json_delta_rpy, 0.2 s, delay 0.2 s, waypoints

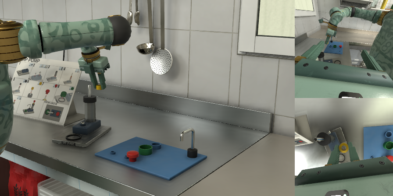R 519 -144 221, 35 3 -94, 9 -100 1, 26. L 399 148 351, -5 -100 -7, -99 6 -12, 110. Base. Camera -638 -1153 546, 80 54 -24, 56 -83 1

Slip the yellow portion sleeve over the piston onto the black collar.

{"right": {"position": {"x": 18.8, "y": 69.4, "z": 13.9}, "rotation": {"roll": 0.4, "pitch": -0.2, "yaw": 4.5}, "grip": 0.20}, "left": {"position": {"x": 0.0, "y": 0.4, "z": 0.1}}, "base": {"forward": 0.0, "left": -0.2, "turn_left": 0.0}}
